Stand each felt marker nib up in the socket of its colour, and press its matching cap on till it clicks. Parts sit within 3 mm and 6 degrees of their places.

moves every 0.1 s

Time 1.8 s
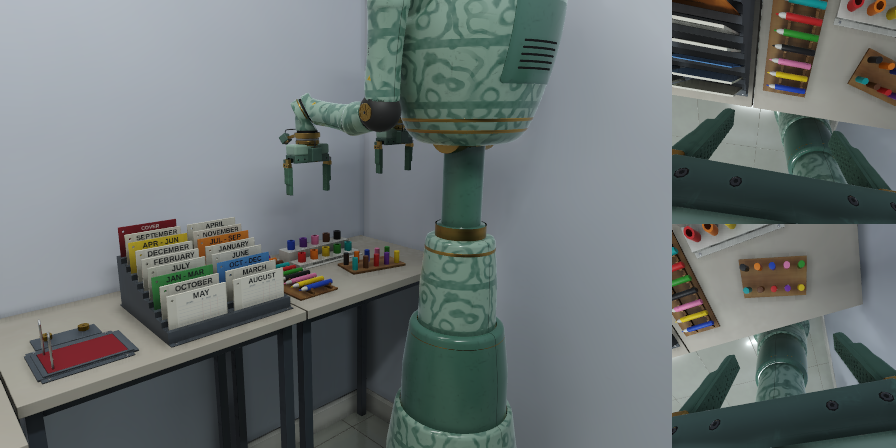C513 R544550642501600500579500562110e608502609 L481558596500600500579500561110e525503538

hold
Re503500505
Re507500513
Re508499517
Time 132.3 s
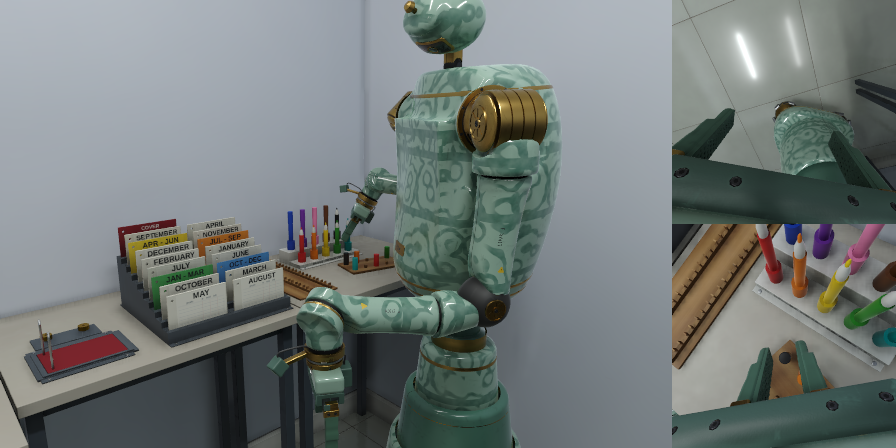C513 R506609656450587502505500600028e594563616 L496640449500600500482500598110e566585465

R500522497e494511489
R501512500
hold
hold
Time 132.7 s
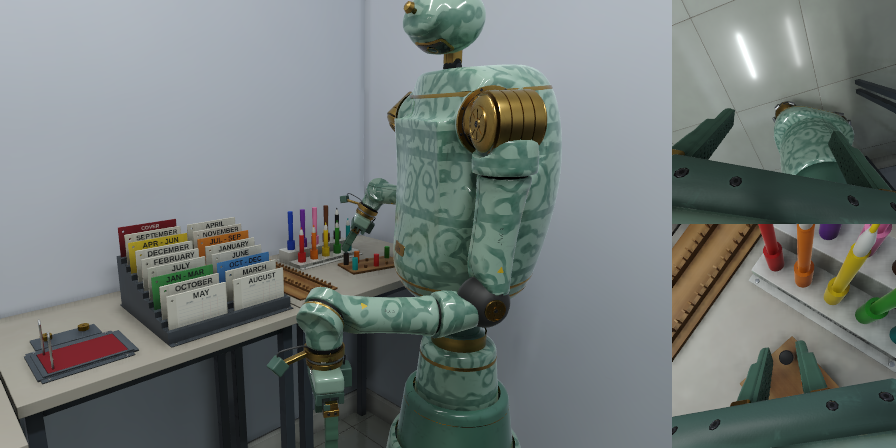C513 R506616655451587502505501600028e592566612 L496640449500600500482500598110e566586465

R500499500
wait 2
R499511500501499500500
R499522500
R500521500
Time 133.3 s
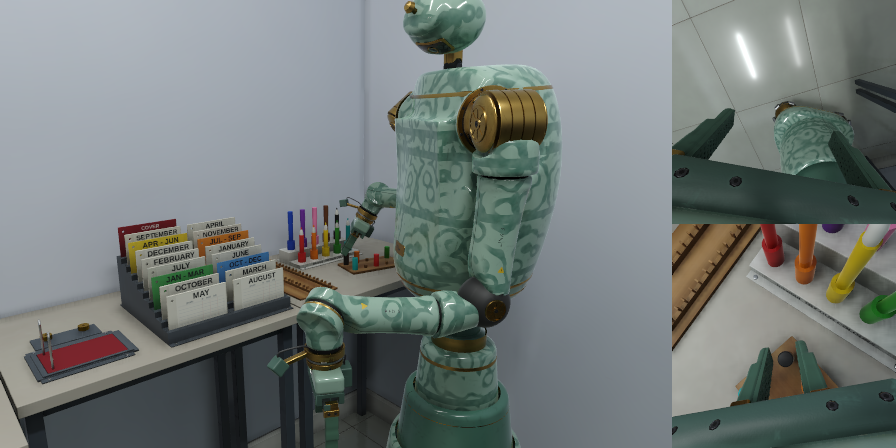C513 R505620655451587502504500600028e591567611 L496640449500600500482500598110e566586465

R500513500
R500507500
R501504500
hold
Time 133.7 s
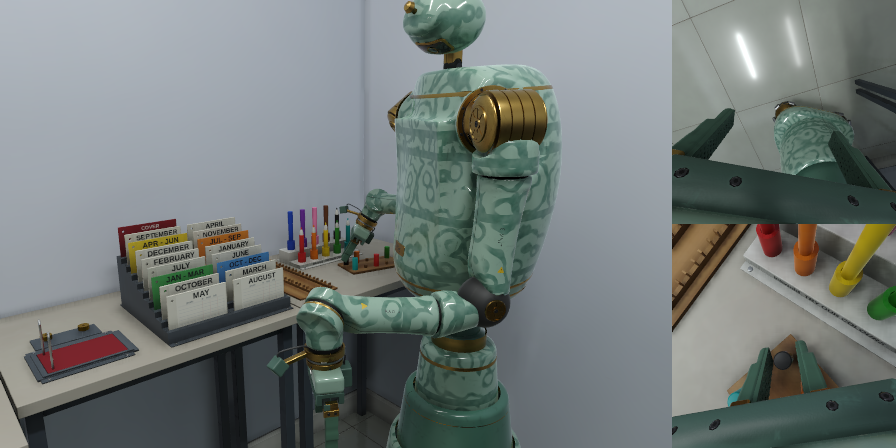C513 R505625655451587502504500600028e590569610 L496640449500600500482500598110e566585465

hold
R500499500500500500472
hold
hold
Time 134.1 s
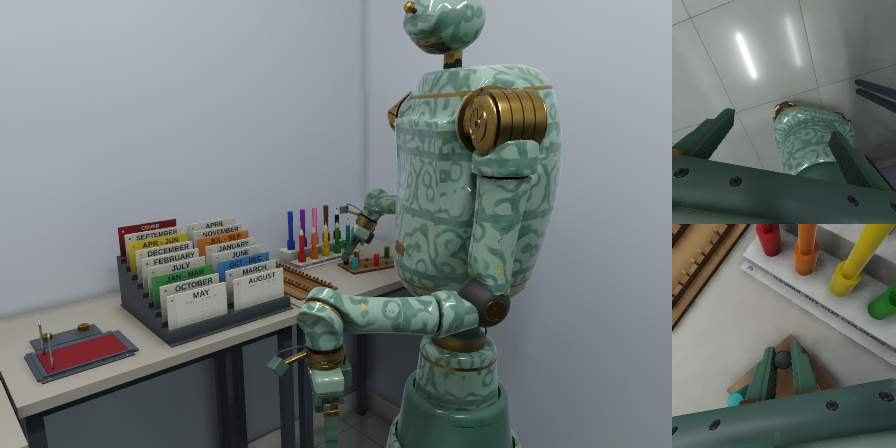C513 R505625655451587502504500600017e590569610 L496640449500600500482500598110e566585465

hold
R500498500
R500489500
R500478501e504494505
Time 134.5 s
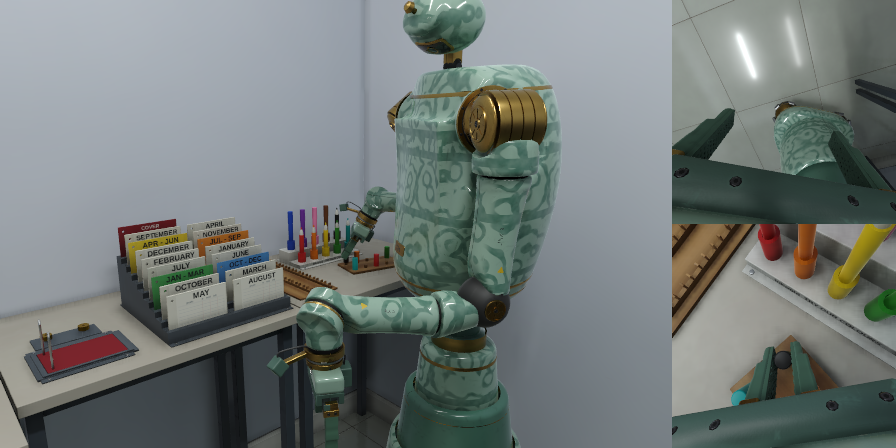C513 R506621655451587502504500600017e590568611 L496640449500600500482500598110e566586465

R500468505e505490511
R500462512500501500500e506485520
R500462522e504481529
R499464532e499480533
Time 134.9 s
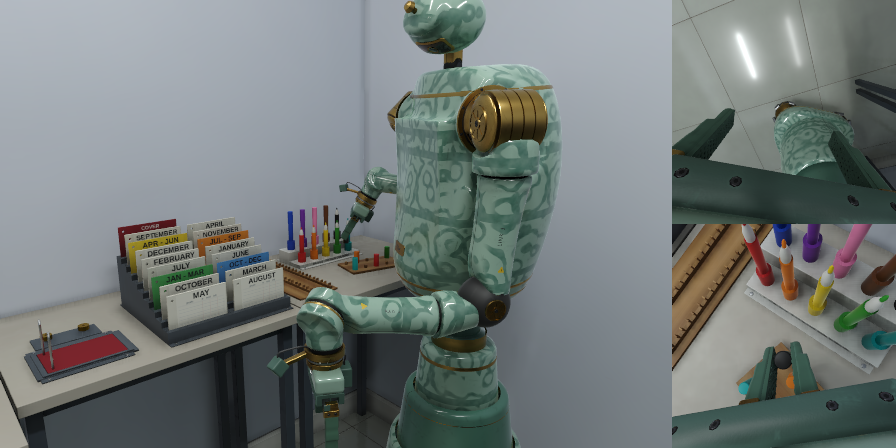C513 R505605662451587503505500600017e593562619 L496640449500600500482500598110e566585465

R499468538e494480533
R499471541e491481531
R500473543e489482529
R499475543500501500500e486483528
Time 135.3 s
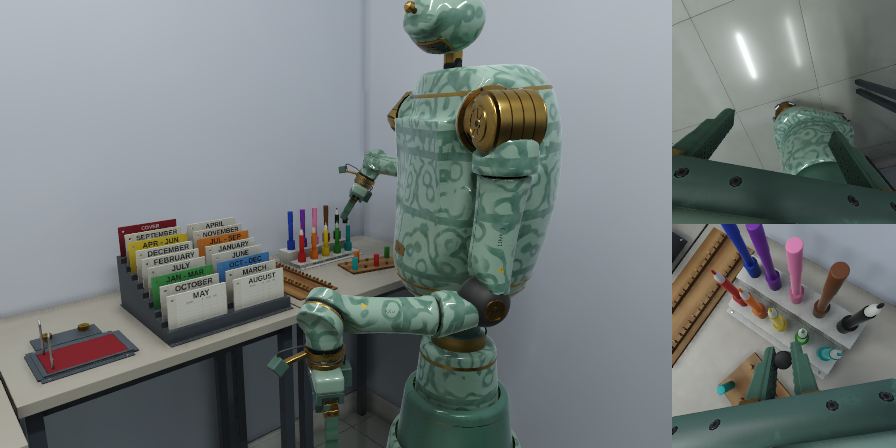C513 R505593680450587502505500600017e589553633 L496640449500600500482500598110e566585465

R498476544e483482527
R496478544e480483526
R493481543
R489487538
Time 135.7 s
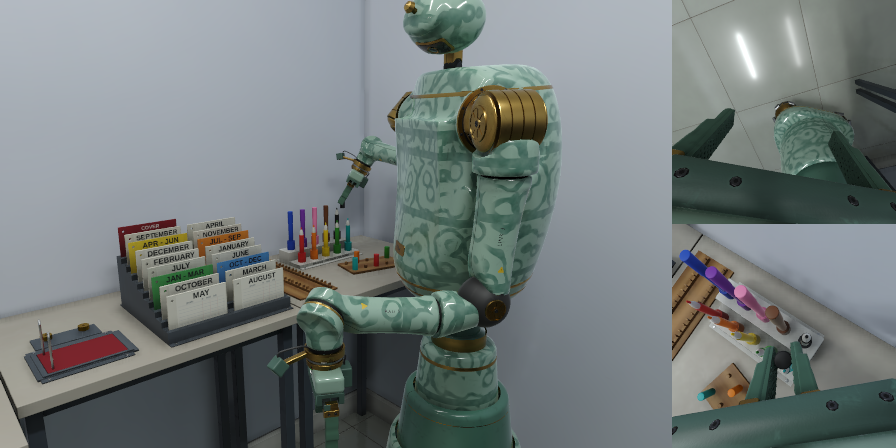C513 R502584699450587502505501600017e580546644 L496640449500600500482500598110e566585465

R487494527501501500500
R487501516
R492503507
hold
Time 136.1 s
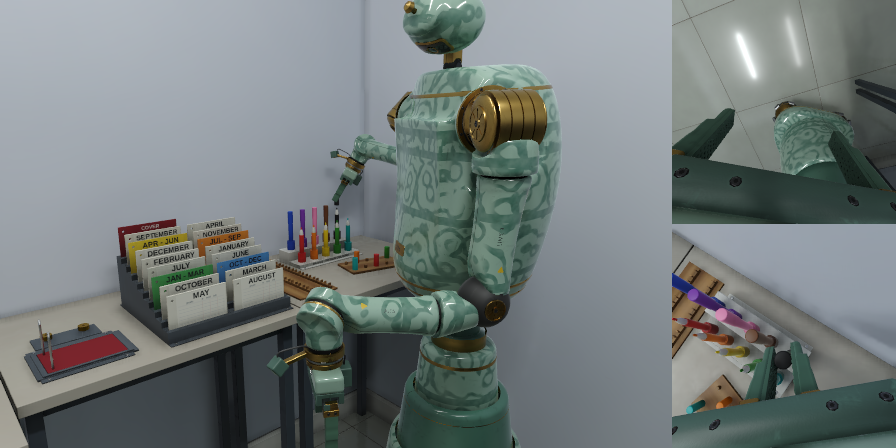C513 R497584705450587503506500600017e572543649 L496640449500600500482500598110e566585465

hold
hold
R501504499
R501508498
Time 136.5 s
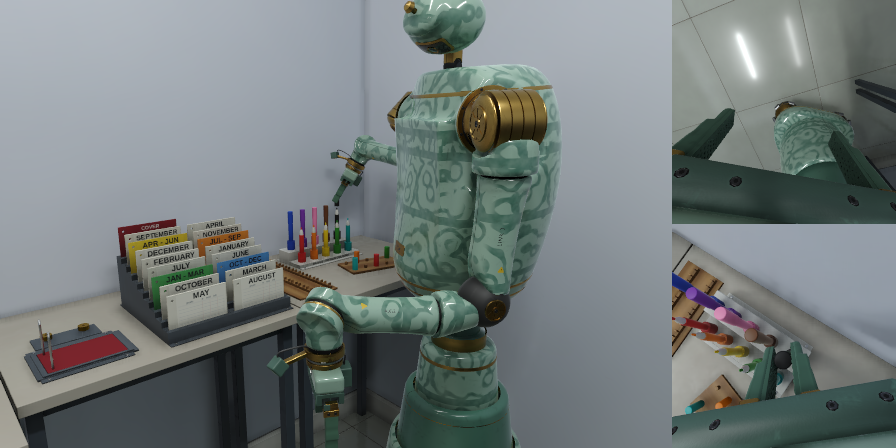C513 R498585705451587503506500600017e572543649 L496640449500600500482500598110e566585465

R501513498
R500515499
R500516500
R500516500
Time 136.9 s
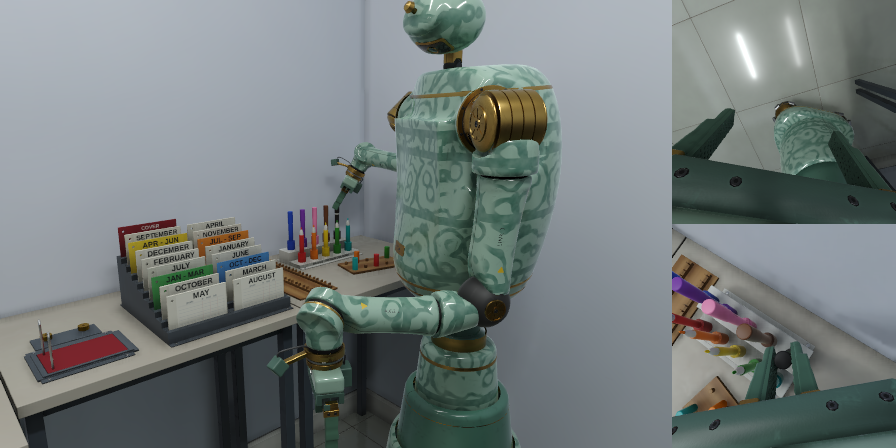C513 R498592705450587503506500600017e571546648 L496640449500600500482500598110e566585465

R500515500500500499500
R501513499499500498500
R501514500
hold
hold
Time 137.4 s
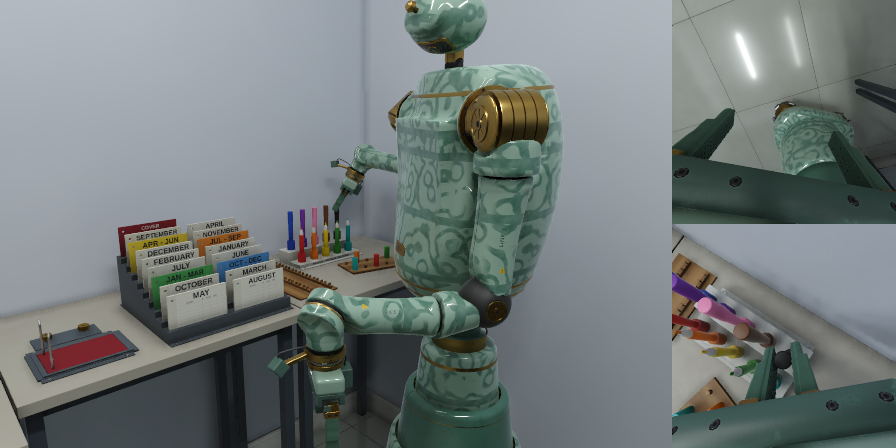C513 R497592705450587503506499600017e570547647 L496640449500600501482499598110e566585465

R501507500499500499500
R501502500499500500500
R501500500
R501500499499500500511
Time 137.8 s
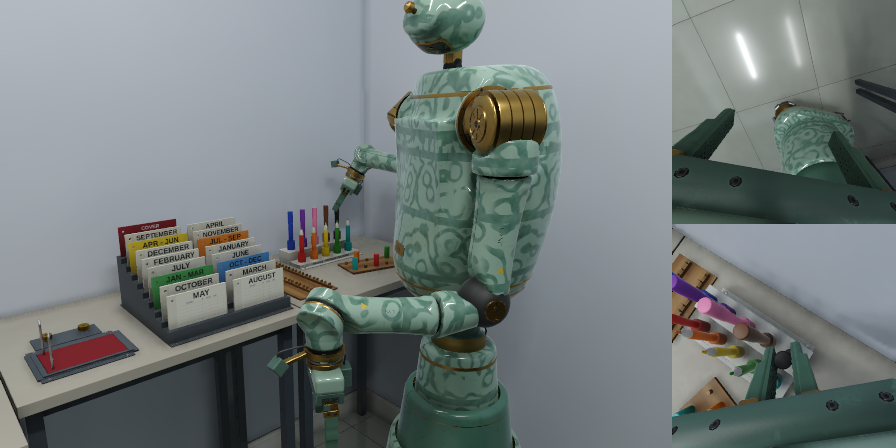C513 R498592705450587503506500600017e571547647 L496640449500600500482500598110e566586465

hold
R500499499
hold
R501498500
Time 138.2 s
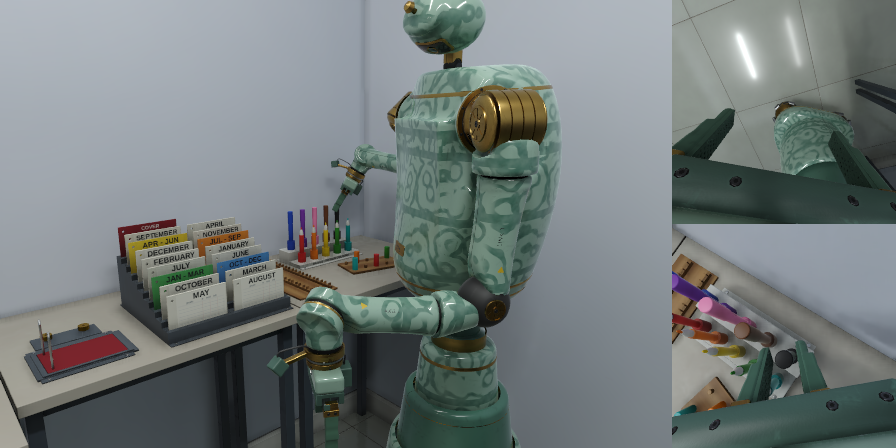C513 R498592705450587502506501600028e571547647 L496640449500600500482500598110e566585465

R508492500
R517486498
R526481495
R532478490
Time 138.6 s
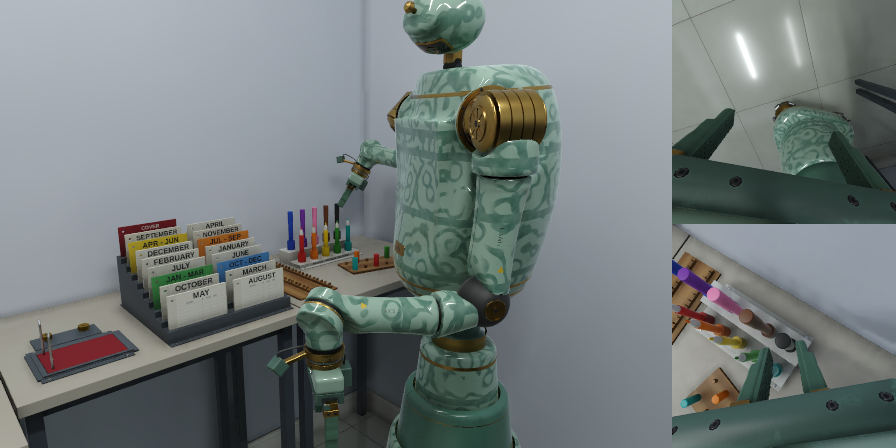C513 R504587704450587503506500600028e577545646 L496640449500600500482500598110e566585465

R533487478
R531499467500499500500
R525509460e531513468
R519516458e526516465
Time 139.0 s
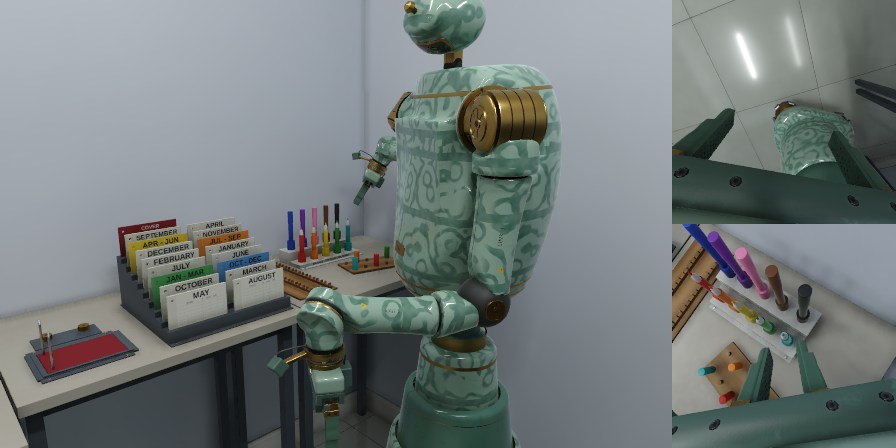C513 R517585692450587503506500600028e592547636 L496640449500600500482500598110e566585465

R516522456e522517463
R513524457e518517462
R512525456e515517460
R511525457e512516459
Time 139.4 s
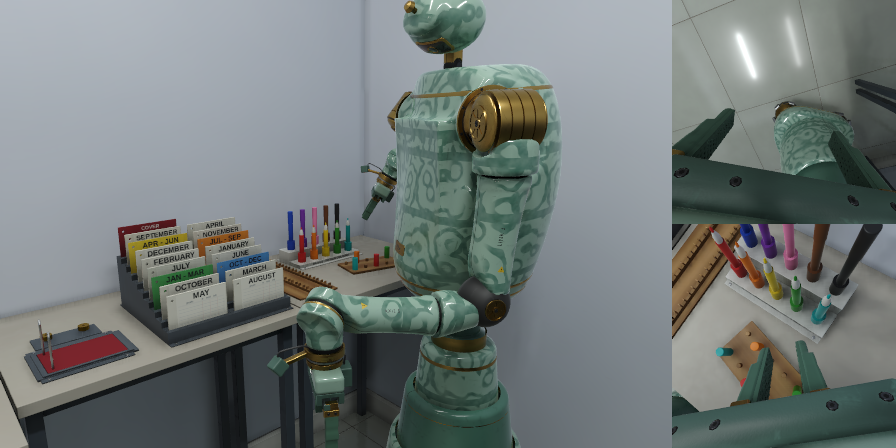C513 R524595673450587503506500600028e601554619 L496640449500600500482500598110e566585465

R511526458500499499500e510515458
R511527459e506515457
R509528464
R507528470
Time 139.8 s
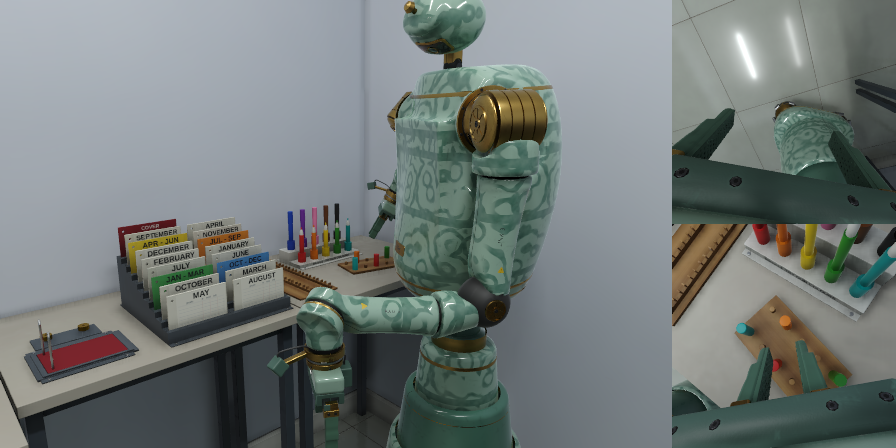C513 R529607656451587503505499600028e604561600 L496640449500600500482500598110e566586465

R505525481
R503519492
R501511498
hold
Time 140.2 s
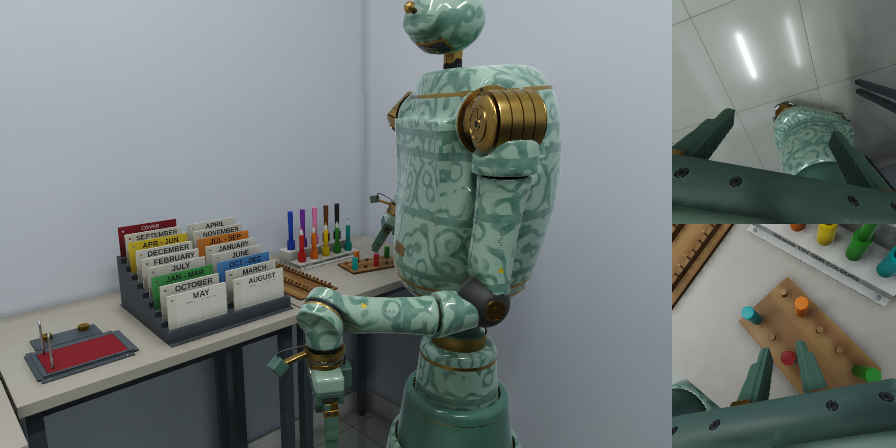C513 R530615651451587503505500600028e602564593 L496640449500600500482500598110e566585465

hold
hold
hold
R501512501
R501523502500499501500e489510494
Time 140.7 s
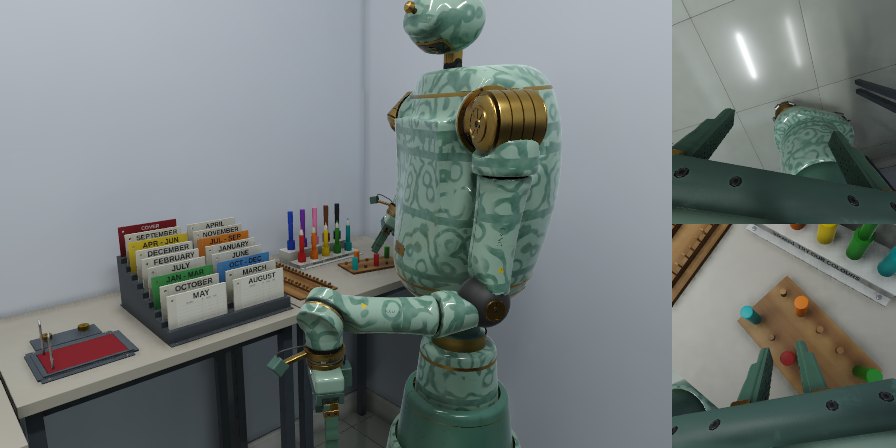C513 R530617651451587503505500600028e602564593 L496640449500600500482500598110e566585465

R501522501
R501514500500500500500
R501508500
hold
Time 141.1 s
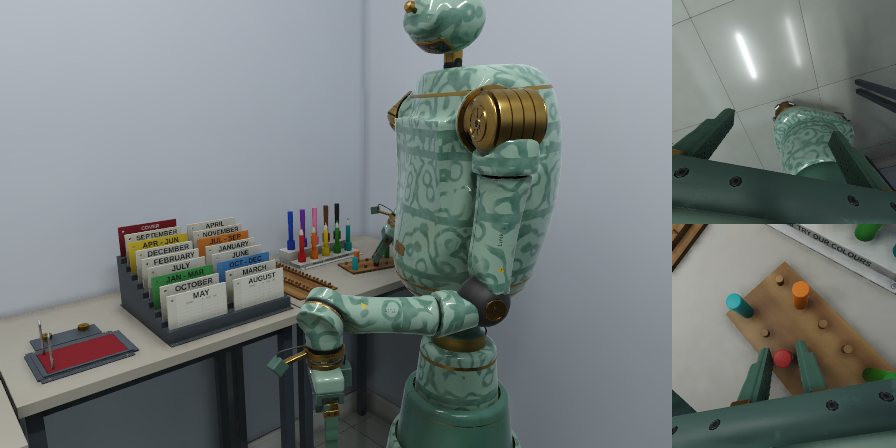C513 R531624651450587502504500600028e599567591 L496640449500600500482500598110e566585465

hold
R499500500500500500472
hold
hold
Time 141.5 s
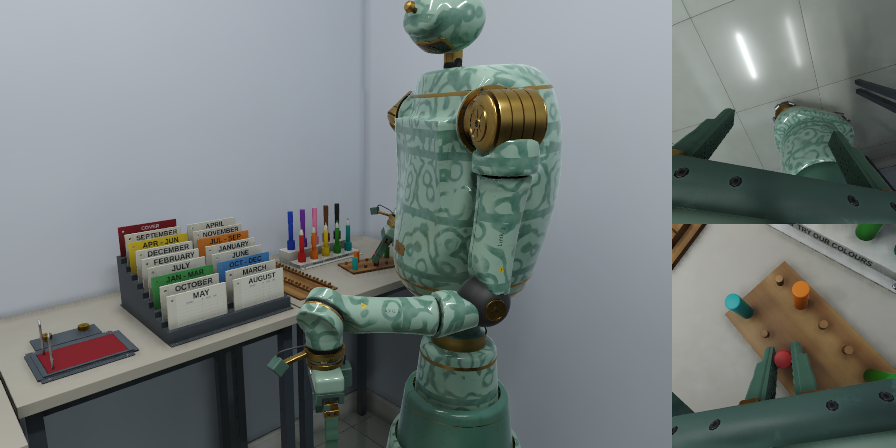C513 R530625651450587502504500600017e598567591 L496640449500600500482500598110e566585465

hold
R501497500
R501488500500501500500
R499477500500503500500
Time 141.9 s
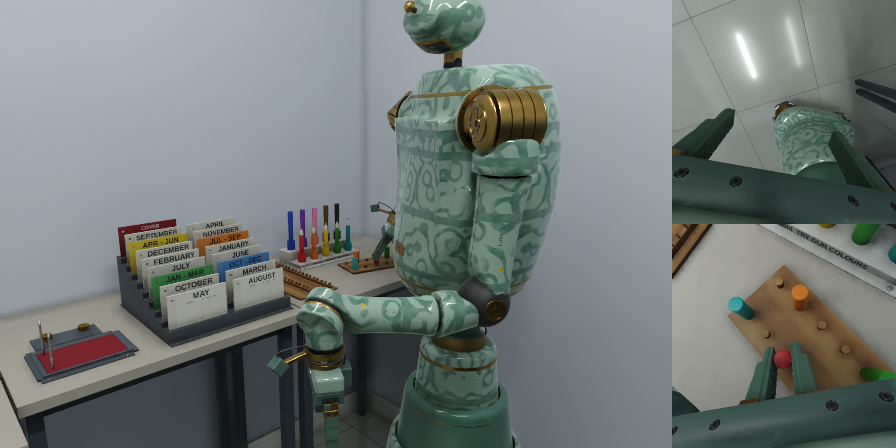C513 R530621651451587503505500600017e599567591 L496640449500600500482500598110e566585465

R491467501500504500500e506494507
R482462502500505500500e503495515
R469465504500505500500e496499524
R459470506500505500500e486504532
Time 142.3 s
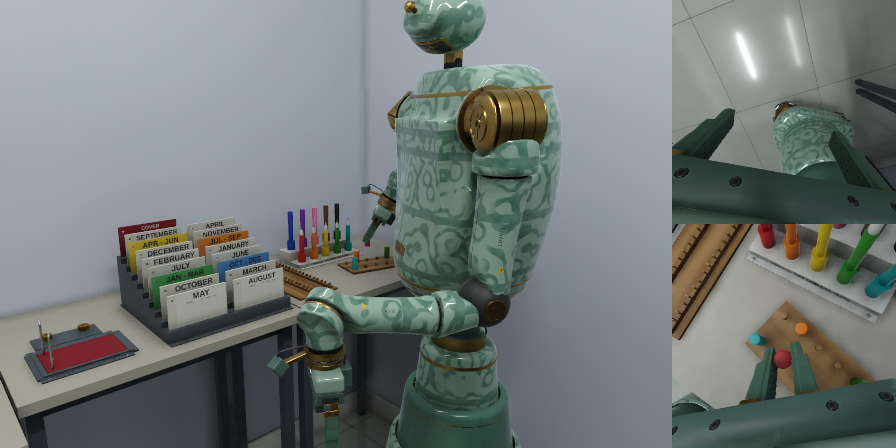C513 R520606652451587507513500599017e600565597 L496640449500600500481500598110e566585465

R452475506499505501500e477508536
R451480506499505501500e472509536
R450482506500505500500e466509536
R450484506500505500500
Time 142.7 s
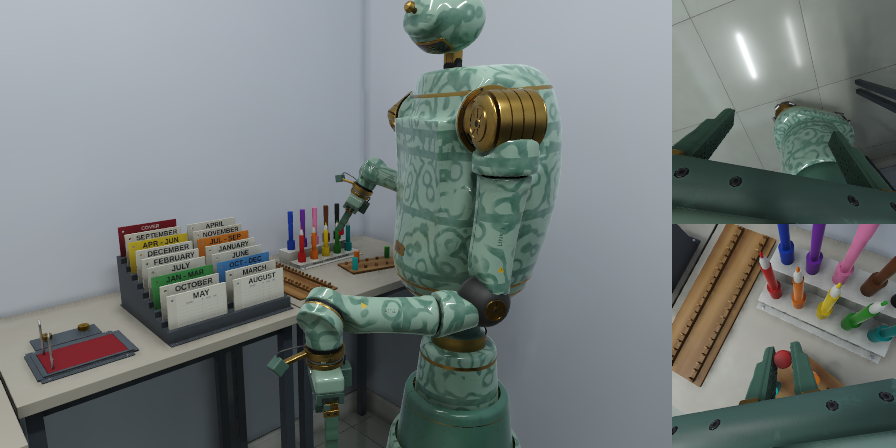C513 R499598655452587510520500598017e588568613 L496640449500600500482500598110e566585465

R449485507500506501500
R449485507500506501500
R452487507500505500500e456502526
R456489507500505500500
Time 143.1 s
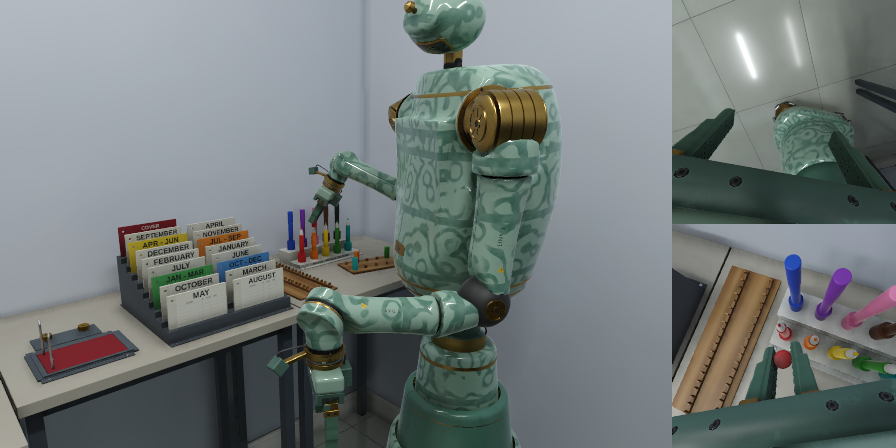C513 R477592658452587513528501596017e570569627 L496640449500600500482500598110e566585465

R467494506500504501500
R478499506500503501500
R489501503
R497500501501501500500
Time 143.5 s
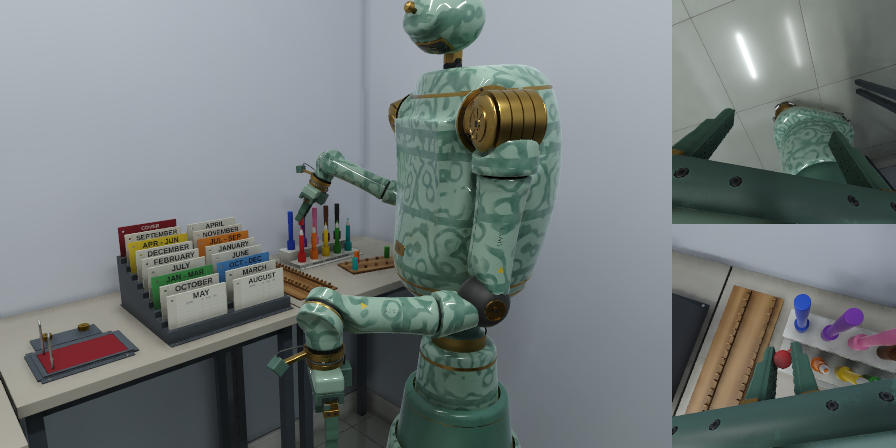C513 R469592660453587515532501595017e560569631 L496640449500600500482500598110e566585465

hold
R501500500500500500500
hold
R501504500
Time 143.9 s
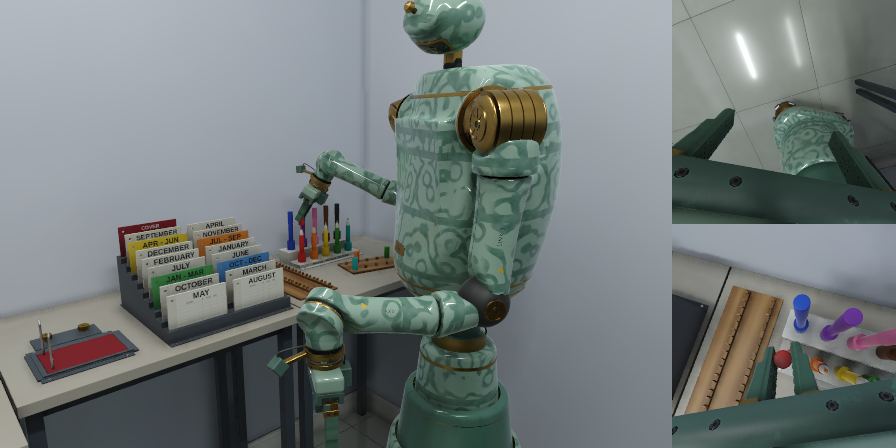C513 R469592660453587516532500595017e560569631 L496640449500600500482500598110e566585465

R501508499
R501513499
R501515500
R500517500
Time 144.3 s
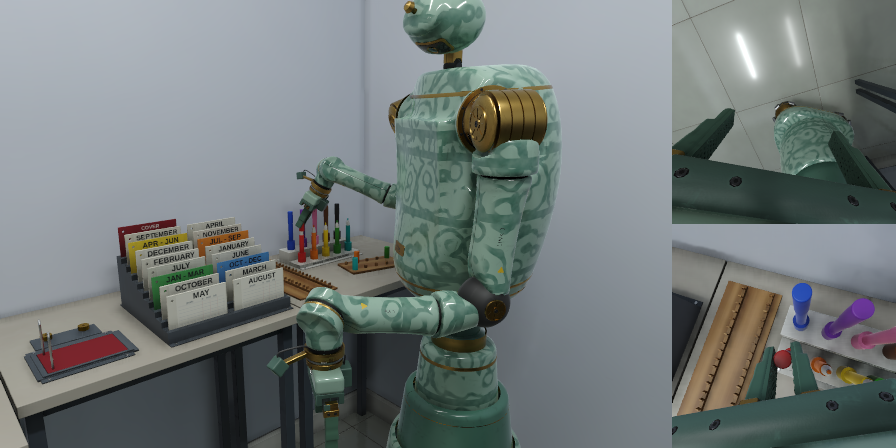C513 R469598660453587516532500595017e560570629 L496640449500600500482500598110e566585465

R500516500500500499500
R500513500
R501513500499500498500
hold
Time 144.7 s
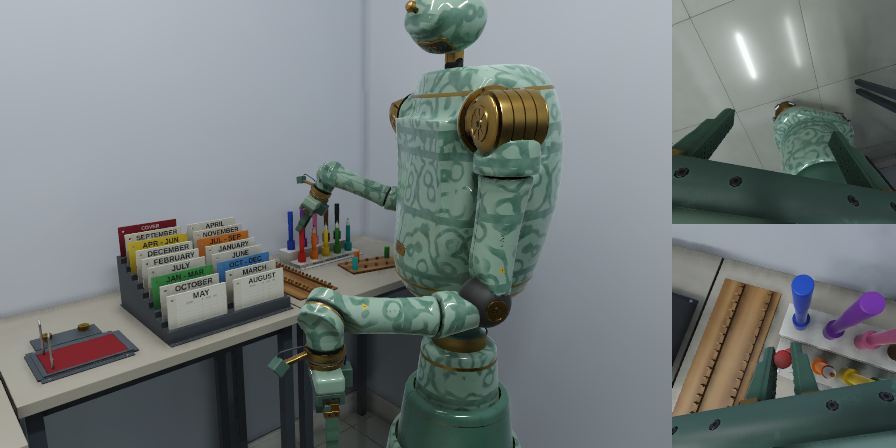C513 R469600660453587516532500595017e560571627 L496640449500600501482499598110e566585465

R501513500
hold
hold
R501506500499500498500
R501501500499500499500e499502497
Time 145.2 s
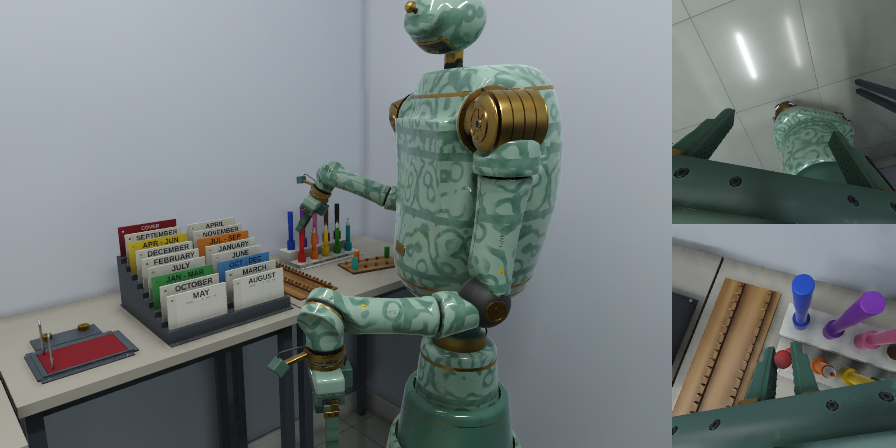C513 R469600660453587516532499595017e561571627 L496640449500600500482500598110e566585465

R501500500e499501498
R501499499499500500511
R501499499500500500500
hold
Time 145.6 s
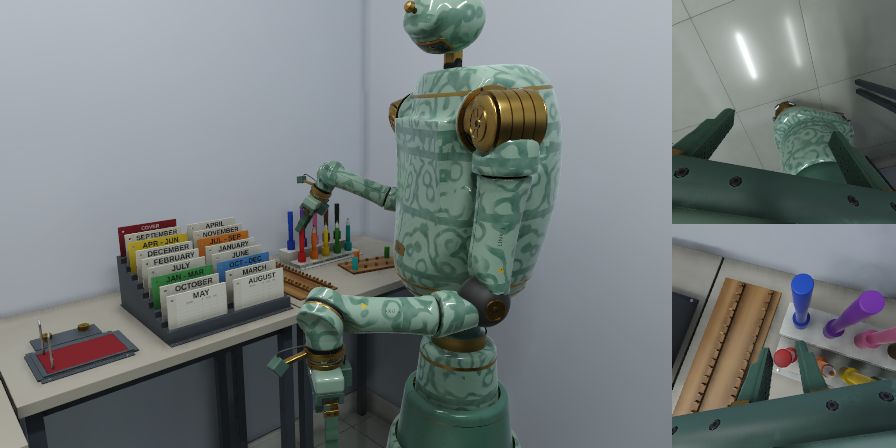C513 R469600660453587516532500595028e561572627 L496640449500600500482500598110e566585465

R500499500
R502498500
R510496497
R520495495
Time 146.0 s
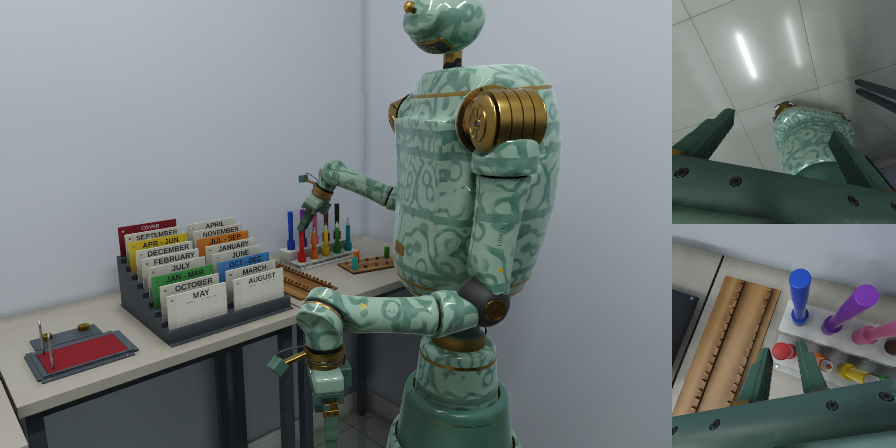C513 R472599659453587516532500595028e562571626 L495640449500600500482500598110e566585465

R532499495
R541504497500499500500
R545511499e538499478
R547516501e537498474
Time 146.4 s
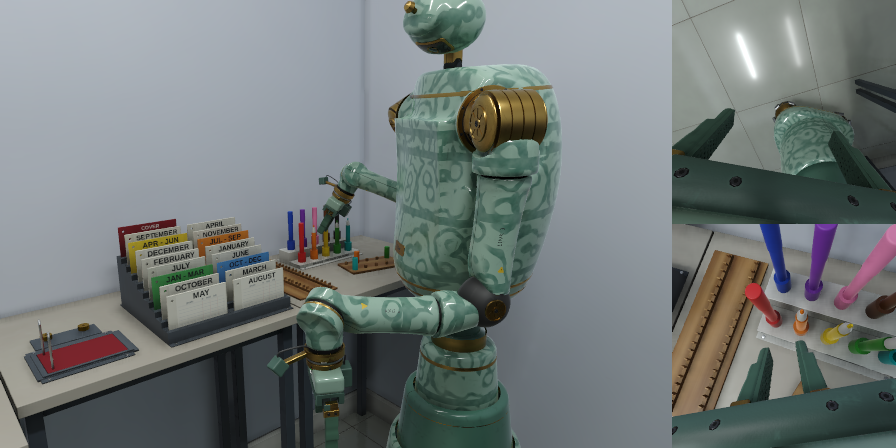C513 R490602658453587515531500595028e577571620 L496640449500600500482500598110e566585465

R545519502e534496473
R545520503500499500500e531494474
R543520504e527493476
R537519503e520494479
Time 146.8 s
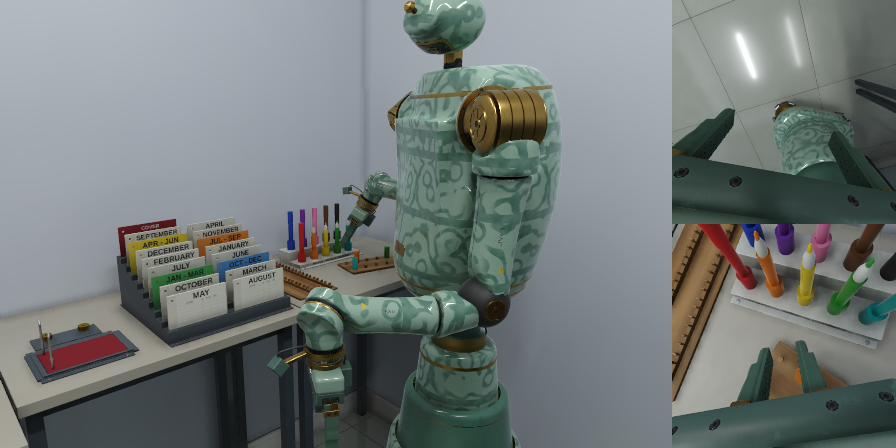C513 R509610660452587515530500595028e591568609 L496640449500600500482500598110e566585465

R526518502e512497484
R516515501500500499500e505500490
R507509500
R502503500
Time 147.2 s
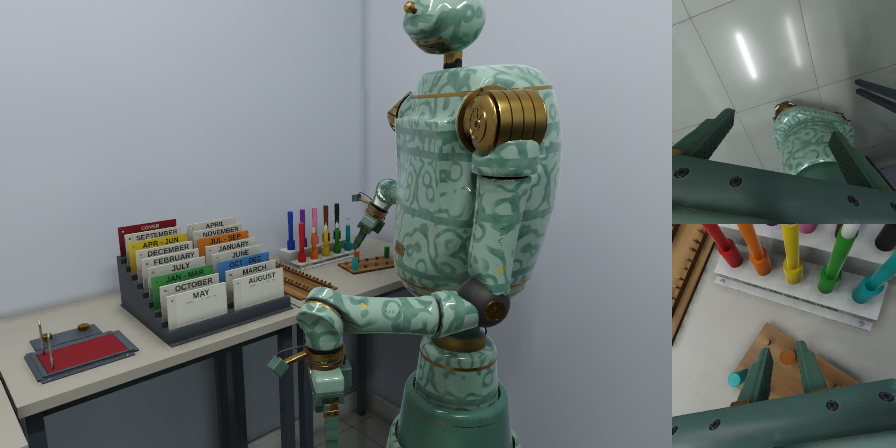C513 R515616660453587515530500595028e595568604 L496640449500600500482500598110e566585465

hold
hold
R500511500
R500522501500499500500
R500521501
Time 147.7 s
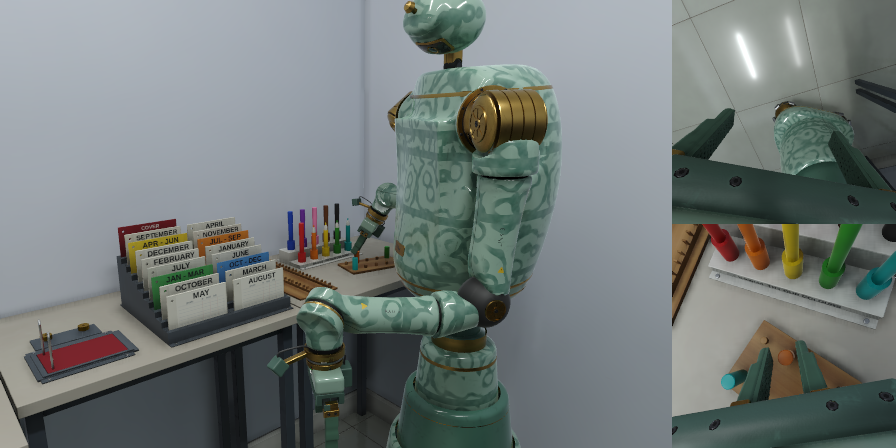C513 R515620660453587514530500596028e593569603 L496640449500600500482500598110e566585465

R500514500
R500507499
R500503500
hold
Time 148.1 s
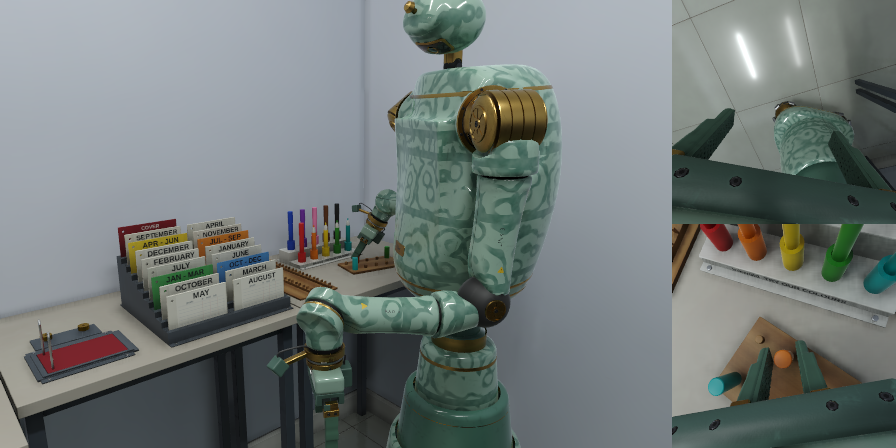C513 R515625660453587514529500596028e592570602 L496640449500600500482500598110e566585465

hold
R500500500500500500472
hold
hold
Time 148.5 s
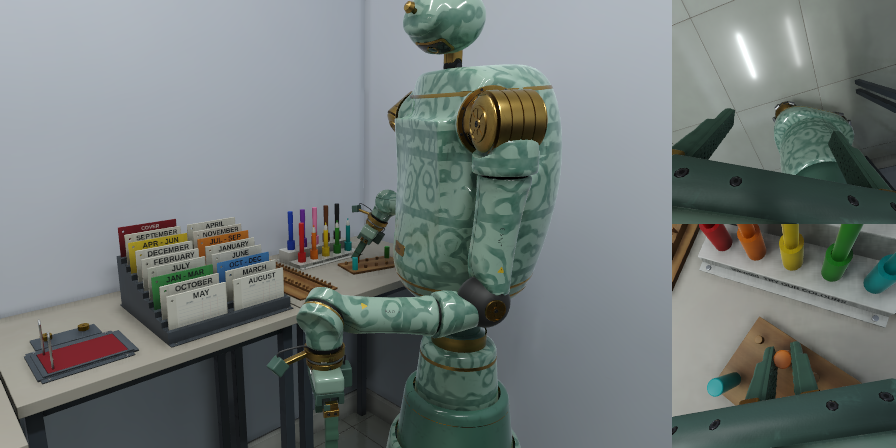C513 R515625660453587514529500596017e592570602 L496640449500600500482500598110e566585465

hold
R500497500
R500488500
R499476500500501500500e505495503
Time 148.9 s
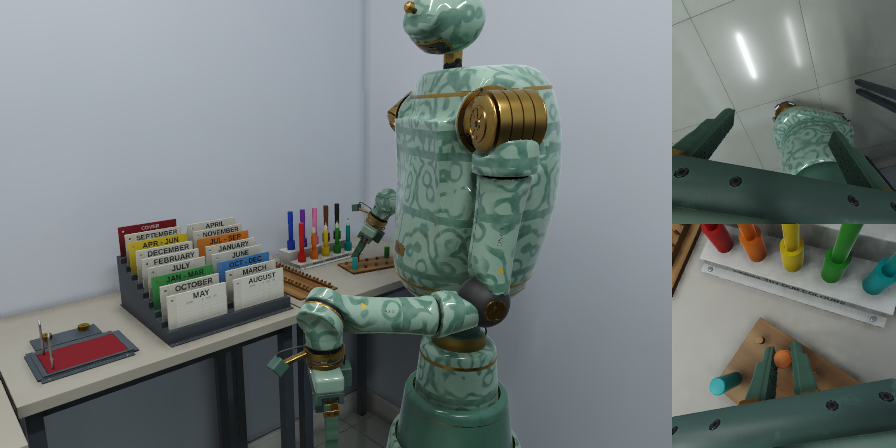C513 R515623660453587515529500596017e593569602 L496640449500600500482500598110e566585465

R494465501e504493510
R486458503e501492521
R474459505500500500500
R464464507
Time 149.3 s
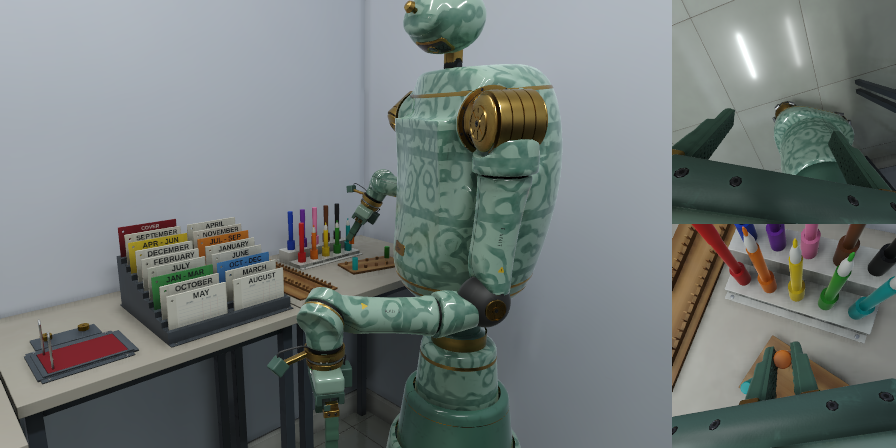C513 R508606661453587515530500595017e592566611 L496640449500600500482500598110e566585465

R457469509
R453472510500501501500
R454477510e463498534
R458481510e463497529
